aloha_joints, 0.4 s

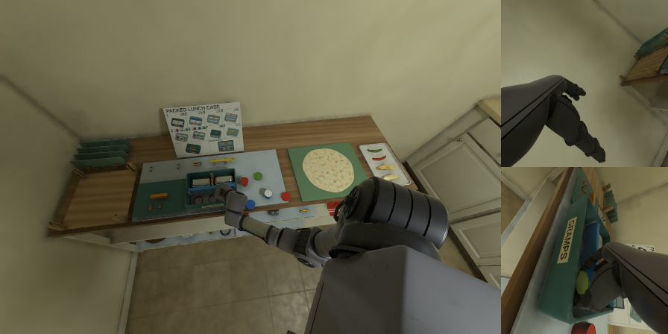R joints -2 -2 78 -30 -38 -2, 463 -325 71, 3 -47 -88, 99 15 -4, 25, tips 15 19 124, 23 73 125, 5 45 63, -12 42 56, -28 40 51. L joints -32 7 139 153 41 -159, 386 238 296, 52 30 -80, -83 -7 -56, 96, tips 15 12 123, 26 -105 124, 5 -106 125, -16 -106 122, -40 -102 103. Torso joints 795. Base. Camera 191 -60 953, 23 -45 -86, -89 -46 0
[-0.550, 0.130, 2.419, 2.663, 0.718, -2.769, 1.00, 0.015, 0.012, 0.123, 0.026, -0.105, 0.124, 0.005, -0.106, 0.125, -0.016, -0.106, 0.122, -0.040, -0.102, 0.103, -0.040, -0.038, 1.356, -0.523, -0.672, -0.041, 0.26, 0.015, 0.019, 0.124, 0.023, 0.073, 0.125, 0.005, 0.045, 0.063, -0.012, 0.042, 0.056, -0.028, 0.040, 0.051, 0.795, 0.000, 0.000, 0.000]

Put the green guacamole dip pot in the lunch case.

[-0.550, 0.130, 2.419, 2.663, 0.718, -2.769, 1.00, 0.015, 0.012, 0.123, 0.026, -0.105, 0.124, 0.005, -0.106, 0.125, -0.016, -0.106, 0.122, -0.040, -0.102, 0.103, -0.034, -0.035, 1.327, -0.536, -0.651, -0.021, 0.10, 0.017, 0.033, 0.122, 0.022, 0.059, 0.122, 0.005, 0.045, 0.063, -0.012, 0.042, 0.056, -0.027, 0.039, 0.052, 0.795, 0.000, 0.000, 0.000]
